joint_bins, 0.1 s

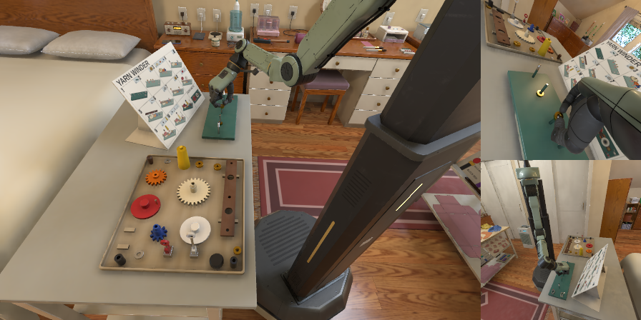R joints -3 25 63 41 -94 -98, 577 166 57, -1 8 -100, -21 97 8, 5, tips 23 38 129, 24 71 131, 8 53 80, -13 50 71. Torso joints 713. Base. Camera -282 526 630, 62 -35 -70, -45 -89 5

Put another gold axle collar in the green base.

128 128 128 128 128 128 0 128 128 128 128 128 128 128 128 128 128 128 128 128 128 128 128
